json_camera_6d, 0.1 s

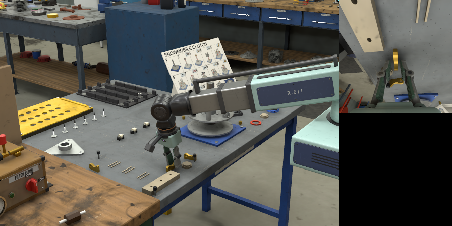R 15 175 1672, 16 85 50, -75 -23 63, 23. Base. Camera 795, -2 -93 -36
{"arm": {"position": [0.015, 0.175, 1.672], "rotation": [-0.646, 0.473, -0.599, -0.746, -0.228, 0.626], "gripper": 0.023}, "base": [0.000, 0.000, 0.000]}

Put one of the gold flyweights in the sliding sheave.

{"arm": {"position": [0.014, 0.178, 1.674], "rotation": [-0.646, 0.472, -0.599, -0.746, -0.228, 0.625], "gripper": 0.023}, "base": [0.000, 0.000, 0.000]}
